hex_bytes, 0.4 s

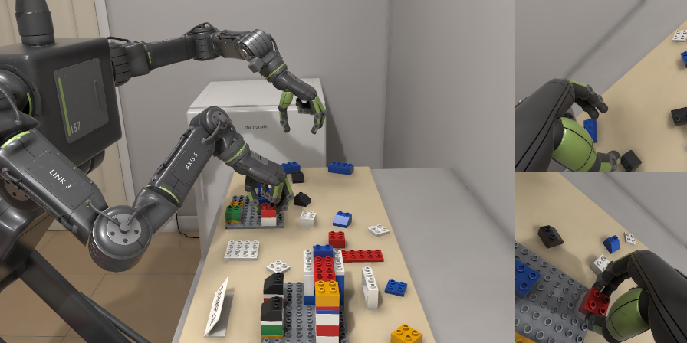R 3 455 950, 2 100 4, 100 -2 -2, 25, tips 15 26 124, 23 66 125, 6 66 125, -10 43 56, -22 42 51. L 90 340 1152, 1 100 0, -98 1 20, 52, tips 15 -13 124, 24 -80 125, 6 -80 126, -10 -40 66, -21 -39 59. Base. Camera 1312, -2 36 93, 100 5 0

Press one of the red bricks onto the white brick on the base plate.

80780574A800800800A0C7E766086981190682C80690483C7FC7FD80F8008008007FD7F4807800800800755800800800800800800800800800800800800800800800800800800
